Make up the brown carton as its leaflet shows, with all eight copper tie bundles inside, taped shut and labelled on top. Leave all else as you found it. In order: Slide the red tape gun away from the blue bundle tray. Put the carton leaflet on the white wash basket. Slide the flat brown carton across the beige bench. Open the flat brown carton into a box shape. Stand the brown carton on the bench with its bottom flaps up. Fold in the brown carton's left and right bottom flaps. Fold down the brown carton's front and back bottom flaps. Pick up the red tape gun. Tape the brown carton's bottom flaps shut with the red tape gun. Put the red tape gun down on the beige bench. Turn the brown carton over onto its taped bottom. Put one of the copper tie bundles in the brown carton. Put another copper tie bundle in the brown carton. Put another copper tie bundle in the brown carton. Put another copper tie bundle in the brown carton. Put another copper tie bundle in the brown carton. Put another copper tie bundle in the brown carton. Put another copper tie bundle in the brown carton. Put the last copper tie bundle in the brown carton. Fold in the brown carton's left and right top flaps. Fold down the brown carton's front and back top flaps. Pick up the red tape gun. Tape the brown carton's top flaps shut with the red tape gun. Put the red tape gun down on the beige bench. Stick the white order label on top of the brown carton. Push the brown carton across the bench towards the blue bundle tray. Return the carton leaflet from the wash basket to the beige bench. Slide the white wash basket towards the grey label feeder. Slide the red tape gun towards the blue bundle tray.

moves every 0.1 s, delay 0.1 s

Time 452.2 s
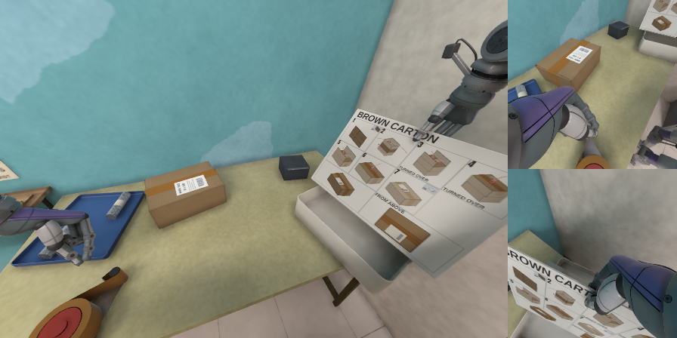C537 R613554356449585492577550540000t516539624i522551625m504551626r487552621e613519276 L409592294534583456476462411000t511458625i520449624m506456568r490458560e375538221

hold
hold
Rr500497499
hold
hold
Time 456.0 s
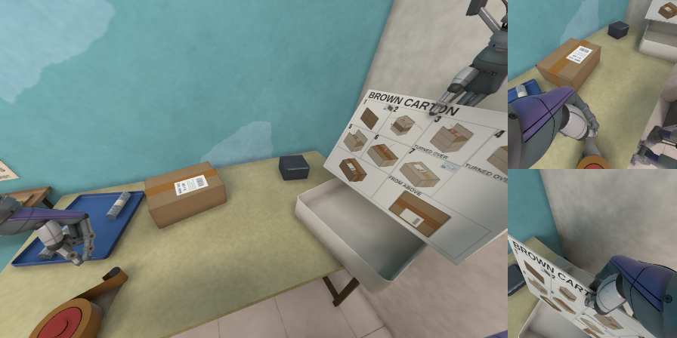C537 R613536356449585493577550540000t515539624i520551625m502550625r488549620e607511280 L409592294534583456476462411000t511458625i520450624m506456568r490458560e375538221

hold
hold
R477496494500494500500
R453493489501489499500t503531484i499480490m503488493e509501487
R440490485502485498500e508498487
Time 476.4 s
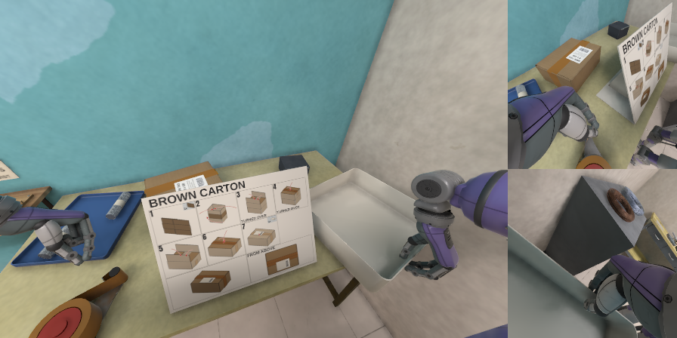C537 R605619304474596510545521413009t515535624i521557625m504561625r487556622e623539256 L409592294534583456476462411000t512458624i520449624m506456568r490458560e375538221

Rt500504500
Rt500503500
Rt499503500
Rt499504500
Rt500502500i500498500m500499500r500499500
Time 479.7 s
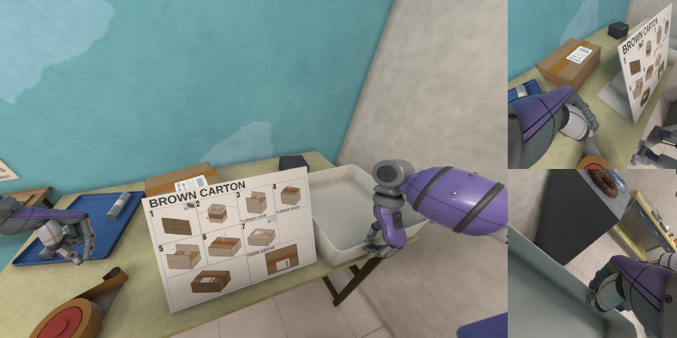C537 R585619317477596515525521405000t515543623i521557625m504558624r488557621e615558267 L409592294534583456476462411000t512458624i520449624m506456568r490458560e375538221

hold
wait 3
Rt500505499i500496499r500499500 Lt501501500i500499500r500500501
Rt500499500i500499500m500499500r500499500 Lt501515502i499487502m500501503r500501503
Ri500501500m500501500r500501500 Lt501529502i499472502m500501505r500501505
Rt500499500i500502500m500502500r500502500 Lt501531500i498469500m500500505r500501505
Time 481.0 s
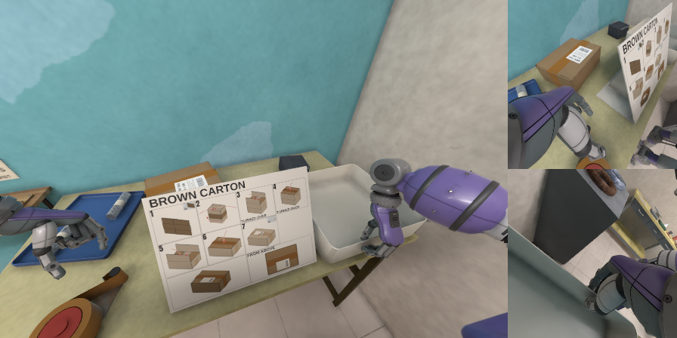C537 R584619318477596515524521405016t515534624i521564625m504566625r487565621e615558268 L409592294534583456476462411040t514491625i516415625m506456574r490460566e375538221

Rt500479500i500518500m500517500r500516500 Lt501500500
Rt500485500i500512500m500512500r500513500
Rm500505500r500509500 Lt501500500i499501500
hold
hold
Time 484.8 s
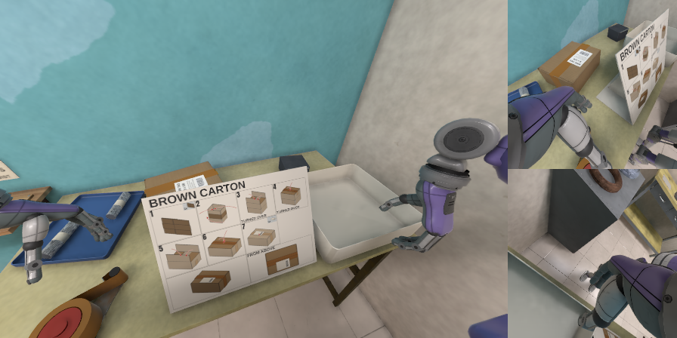C537 R585589312470588537522544413060t515509624i521584625m504584625r487585621e624528252 L409587294534583456476462411096t515512623i521394624m504395626r488395622e375537221

B487499500
B471497500
B456495500
R502498494 B447494500
B444494500
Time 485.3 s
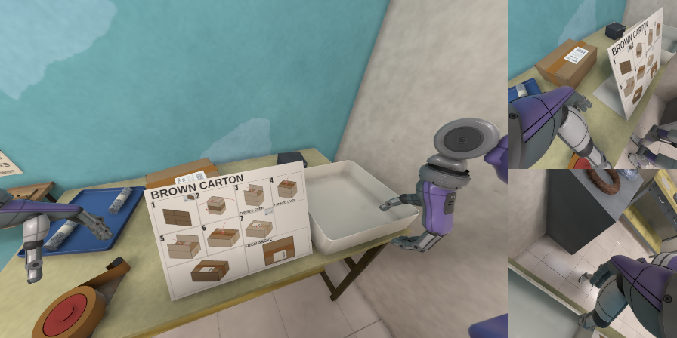C538 R586589312470588536522544413060t515509624i521584625m504584625r487584621e625528248 L409587294534583455476461411096t515512623i521394624m504394625r488393622e376537217

B451495500
B466496500
B483498500
hold
hold
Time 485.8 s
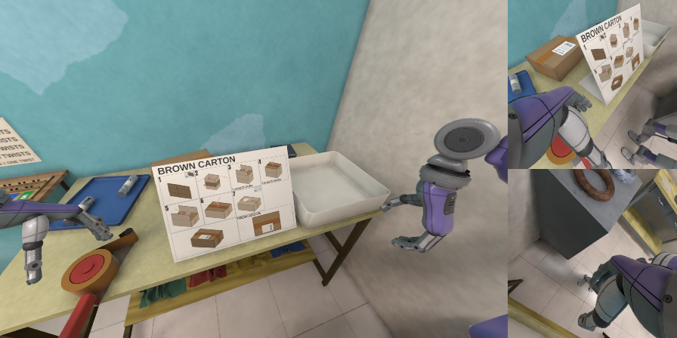C537 R585589313470588537522545413060t515509624i521584625m504584625r487585621e624528253 L409587294534583456476462410096t515512623i521394624m504394625r488393622e374537222

hold
hold
hold
hold
hold
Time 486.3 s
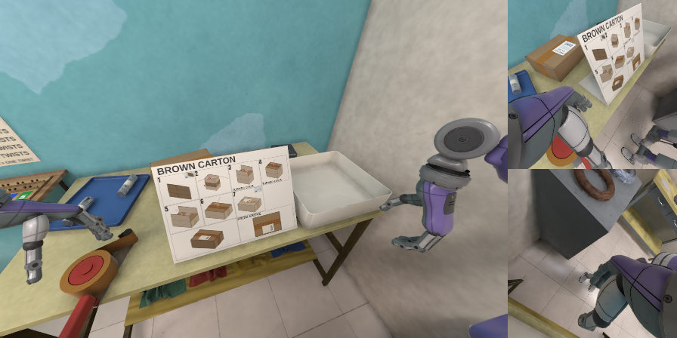C537 R585589313470588537522544413060t515509624i521584625m504584625r487585621e624528252 L409587294534583456476462411096t515512623i521394624m504394625r488393622e375537221

hold
hold
hold
hold
hold
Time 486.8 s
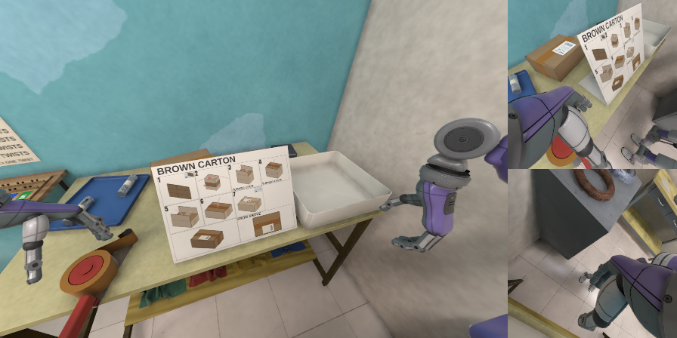C537 R585589312470588537522544413060t515509624i521584625m504584625r487585621e624528252 L409587294534583456476462411096t515512623i521394624m504394625r488393622e375537221

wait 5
L494506496499488506500t500491501i500508501m500504500r500505500
L489511491498476511500t500485501i500513501m500510500r500510500
L486513488498470514500t500485501i500514501m500512500r500511500
L486513489497469515500t500487500i500512500m500512500r500511500
L487514490497469515500t500487500i500512500m500512500r500511500
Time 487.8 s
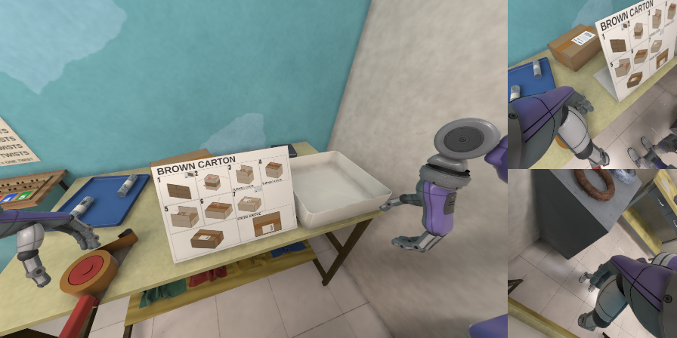C537 R585589312470588537522544413060t515509624i521584625m504584625r487585621e624528252 L405591291534586463506459409078t515498624i521407625m504403625r488403622e375536214

L487515490497469514500t500489500i500511500m500512500r500511500
L487514489498469514500t500494500i500505500m500512500r500511500
L487514489498469515500t500497500i500504500m500505500r500505500
L487514489497469515500t500502500i500501500r500505500
L487514490497469515500t501494499i500506499m500501499
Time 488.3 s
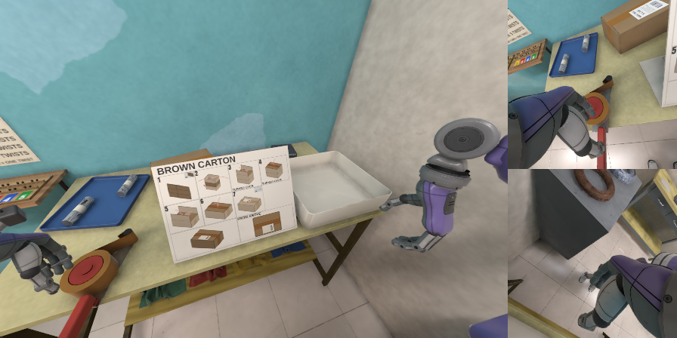C537 R585589312470588537522544413060t515509624i521584625m504584625r487585621e624528252 L399597287529592475556462426050t515485624i521420626m504420625r488418622e375535209

L489514490497470514500t500499500i500501500m500503500r500502500
L491514490497470514500t500494500i500504500m500503500r500501500
L496514488497469515500t500501500i500499500r500501500
L501514486497469515500i500499500
L510514483497470515500t500503500e502512532
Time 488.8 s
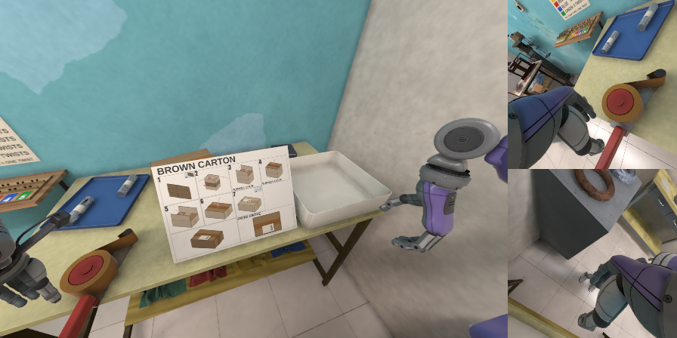C537 R585589312470588537522544413060t515509624i521584625m504584625r487585621e624528252 L392605281514598483595482476042t515481624i521425625m504423625r488421622e375539217

L515513481497471514500
L512507488499482509500
hold
hold
L499500500499500500500
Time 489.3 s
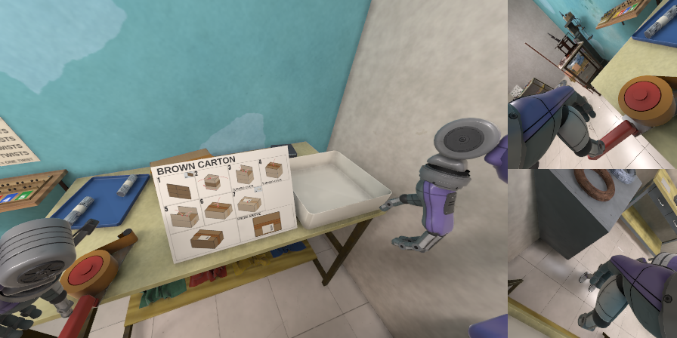C537 R585589312470588537522544413060t515509624i521584625m504584625r487585621e624528252 L397610274502599484599500513046t515484624i521423625m504423625r488422622e376544229

L500500500
hold
L500502500
L500514500
L500526499
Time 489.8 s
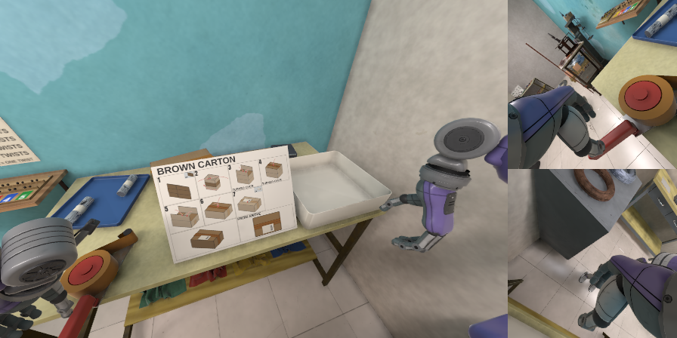C537 R585589312470588537522544413060t515509624i521584625m504584625r487585621e624528252 L396611274502598483599500513046t515484624i521423625m504423625r488422622e376544229

L501532499
L501531499500501500500
L500527499
L500524499
L500520499
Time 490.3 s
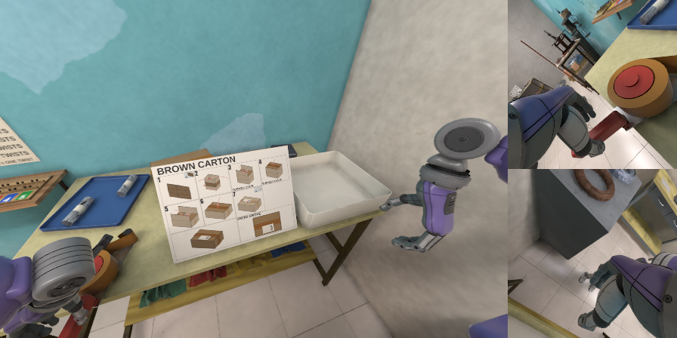C537 R585589312470588537522544413060t515509624i521584625m504584625r487585621e624528252 L397623274502598482599500512046t515484624i521423625m504423625r488422622e377550232

L500517500
L500511500
hold
hold
hold
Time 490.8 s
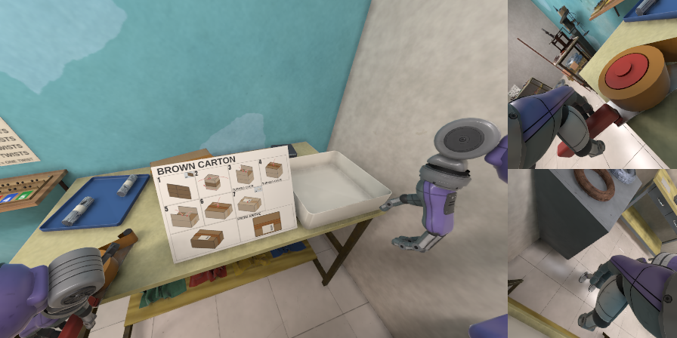C537 R585589312470588537522544413060t515509624i521584625m504584625r487585621e624528252 L397632274502598483599500512046t515484624i521423625m504423625r488422622e378553233

Lt500495500i500505500m500505500r500505500
hold
Lt500495500i500505500m500505500r500505500
Lt500496500i500505500m500505500r500506500
Lt500497500i500505500m500505500r500506500
Lt500496500i500505500m500505500r500506500
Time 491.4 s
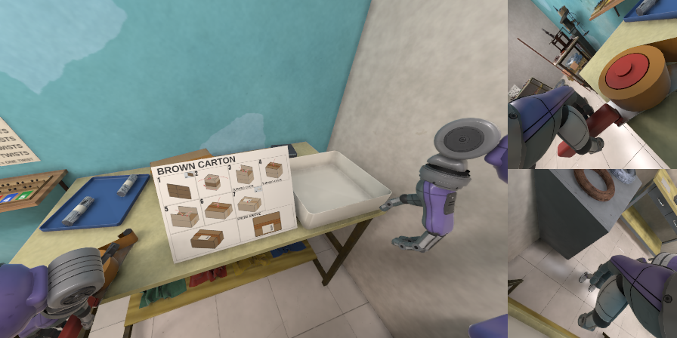C537 R585589312470588537522544413060t515509624i521584625m504584625r487585621e624528252 L397632274502598483599500512034t515478624i521429625m504429625r488428622e378553233

Lt500496500i500505500m500505500r500506500
Lt500496500i500505500m500505500r500506500
Lt500496500i500505500m500505500r500506500
Lt500501500i500505500m500505500r500506500
Li500505500m500505500r500506500
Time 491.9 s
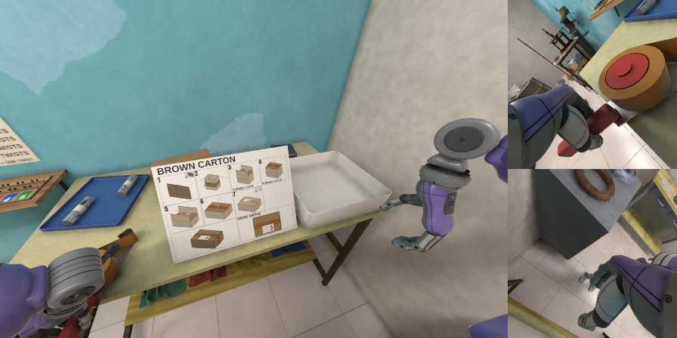C537 R585589312470588537522544413060t515509624i521584625m504584625r487585621e624528252 L397632274502598483599500512021t515474624i521437625m504437625r488438622e378553233

Li500501500m500505500r500500499
Lm500505500
Lt500494499i500503499m500501499r500501499
Lt500486497i500507498m500502498r500501500
Lt501479494i499511496m500504497
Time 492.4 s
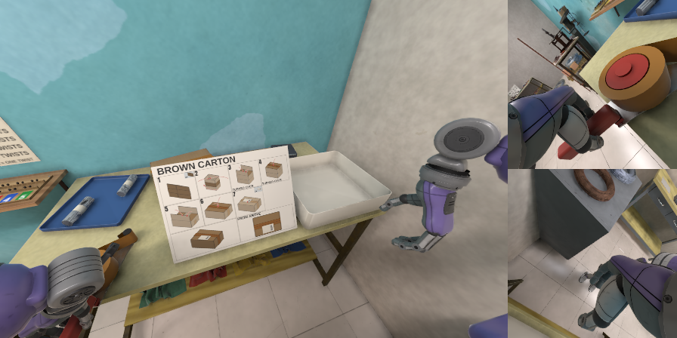C537 R585589312470588537522544413060t515509624i521584625m504584625r487585621e624528252 L397632274502598483599500512020t516476625i521441625m504442626r488441621e378553233

Lt501478494i499511496m500506497r500502499
Li499512496m500507497r500503499
hold
Lt502480494
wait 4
L495500502500504500500
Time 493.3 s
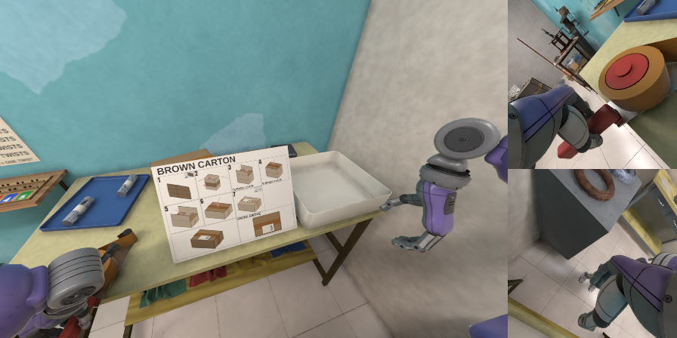C537 R585589312470588537522544413060t515509624i521584625m504584625r487585621e624528252 L397632274502598483599500512017t515474624i521442625m503442625r487442621e378553233

L487499505500512500500
L479499508500518500500
L476499509500521500500
L477499510500521500500
L477499511501521500500
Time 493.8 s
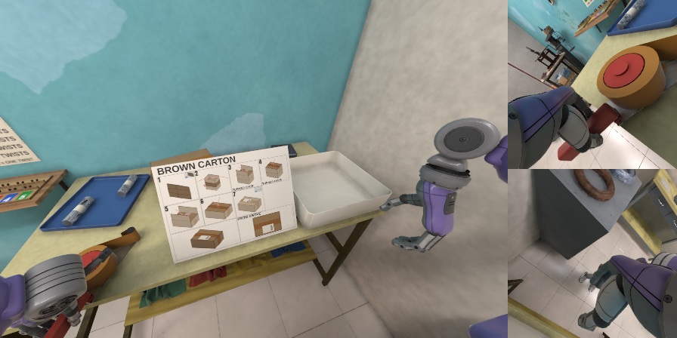C537 R585589312470588537522544413060t515509624i521584625m504584625r487585621e624528252 L388632277497598482599500487016t516473624i521442626m503442625r487443621e377550228

L477499511501520500500
L476499511500521500500
L477499512500521500500
L477500512500521500500t499480494i500513495
L477500513501521500500
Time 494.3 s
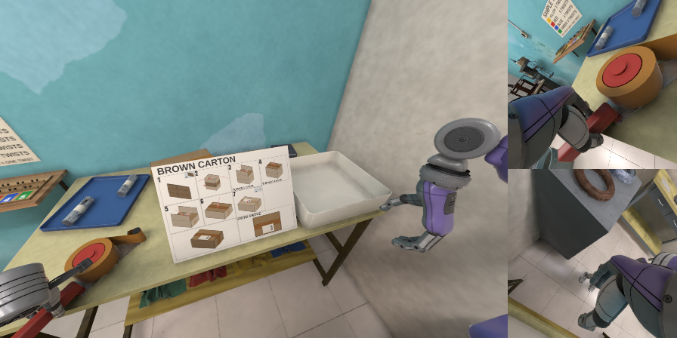C537 R585589312470588537522544413060t515509624i521584625m504584625r487585621e624528252 L377631282492598484589500455016t517473624i521441626m503442625r488443621e375545219

L477500513501521500500
L478499514500521500500
L479499513500520500500
L479499514500521500500
L479499514501521500500
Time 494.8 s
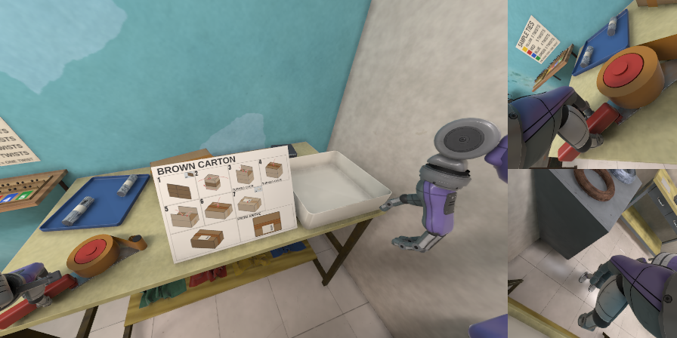C537 R585589312470588537522544413060t515509624i521584625m504584625r487585621e624528252 L365631289487598488565500424016t517473624i522442626m503442625r488443621e375542214

L479499515501521500500
L479500515500521500500
L480500515500521500500
L481500515500521500500
L482500513500520500500t498480494m501505498
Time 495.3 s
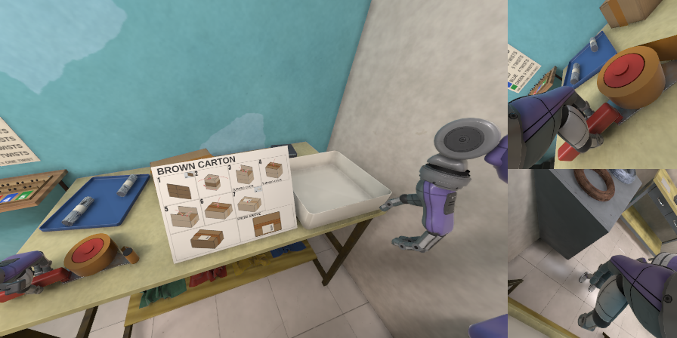C537 R585589312470588537522544413060t515509624i521584625m504584625r487585621e624528252 L355632296484599493536500407016t517474624i522442626m503442625r488443621e375542215

L484500513500519501500
L485499512500517501500e500501515
L487500512500516500500
L486499512500516500500
L487500512500518500500
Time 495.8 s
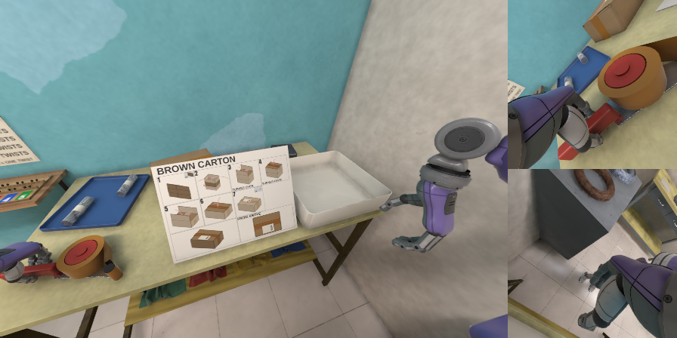C537 R585589312470588537522544413060t515509624i521584625m504584625r487585621e624528252 L346631304483599499503500400017t516473624i522442626m504442625r488443621e375543221

L487500513500519501500
L487500515500520501500
L487499516500521500500
L489499513500518500500
L494500506501510500500
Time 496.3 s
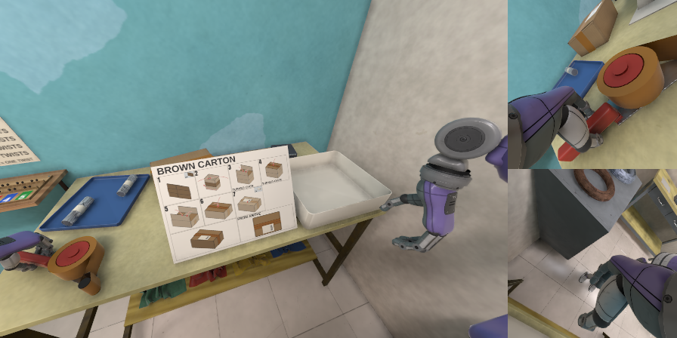C537 R585589312470588537522544413060t515509624i521584625m504584625r487585621e624528252 L340631311484599504473500404017t516473624i522441626m504442625r488443621e378552234

hold
Lt497480494i498514495
hold
Lt498489497i500508497m500503498
Lt501499500i501501500m500501500r500501500
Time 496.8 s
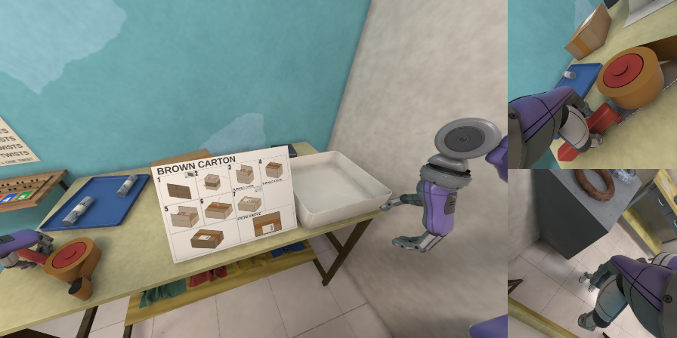C537 R585589312470588537522544413060t515509624i521584625m504584625r487585621e624528252 L339631312484599507465501406017t516473624i520441626m504442625r488443621e380555239

Lt501501500i501499500m500499500r500499500
Lt500501500i500498500m500498500r500498500
Lt500501500i500498500m500497500r500497500
Lt500502500i500497500m500497500r500497500
Lt500506500i500490500m500489500r500490500
Lt499510500i500485500m500485500r500484500
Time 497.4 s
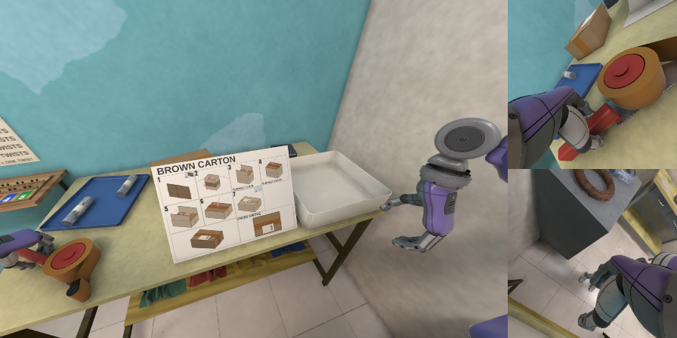C537 R585589312470588537522544413060t515509624i521584625m504584625r487585621e624528252 L339631312484599507465501406023t516477625i521438626m504439625r487440621e380555238

Lt499514500i500482500m500485500r500480501
Lt499516500i500483500m500483500r500485501
Lt500511500i500488500m500487500r500486500
Lt500504500
hold
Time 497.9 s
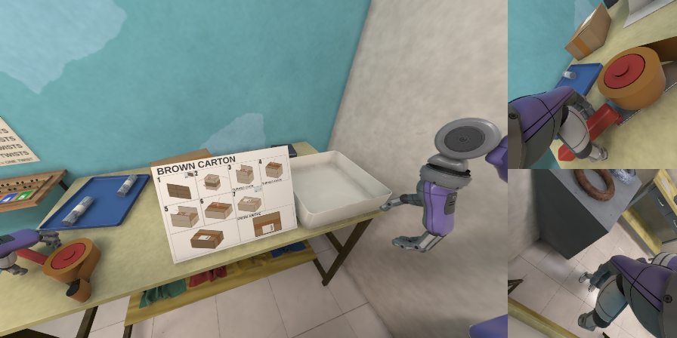C537 R585589312470588537522544413060t515509624i521584625m504584625r487585621e624528252 L339631312484599507465501406066t515495625i521414626m504415626r487416622e380555238

Lr500499500
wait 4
L500492501
L500475500
L500461500
L500455499
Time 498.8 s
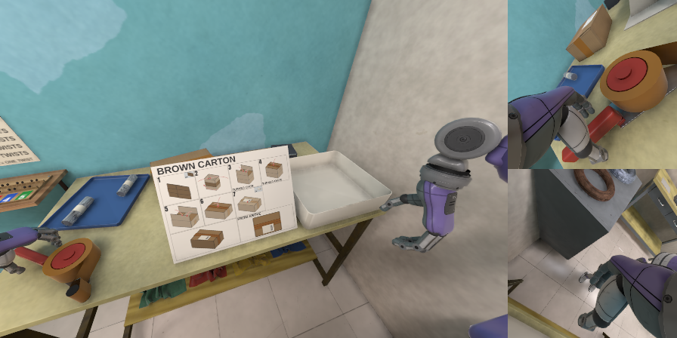C537 R585589312470588537522544413060t515509624i521584625m504584625r487585621e624528252 L339629313484599507465501406068t515495625i521412626m504412626r487411622e379552237

L500455500
L500456500
L500463500
L500480500
hold
